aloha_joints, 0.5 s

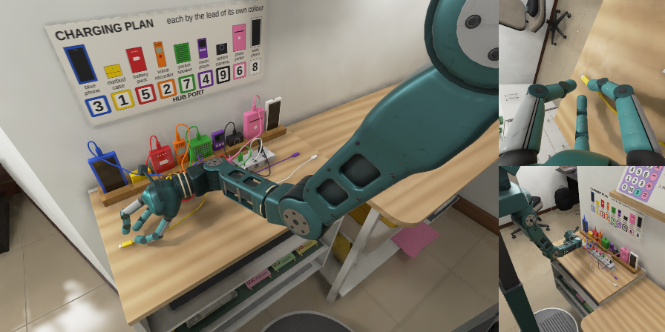R joints -14 14 65 92 -68 79, 468 303 45, 11 73 -67, -10 -67 -74, 22, tips 0 -19 152, 17 10 152, -17 10 153. Torso joints 741. Base. Camera 10 283 592, 61 -42 -67, -55 -83 1
[-0.239, 0.246, 1.131, 1.605, -1.186, 1.379, 0.15, 0.000, -0.019, 0.152, 0.017, 0.010, 0.152, -0.017, 0.010, 0.153, 0.741, 0.000, 0.000, 0.000]

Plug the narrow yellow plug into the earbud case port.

[-0.297, 0.312, 0.941, 1.669, -1.134, 1.248, 0.15, 0.000, -0.019, 0.153, 0.017, 0.009, 0.152, -0.017, 0.010, 0.153, 0.741, 0.000, 0.000, 0.000]
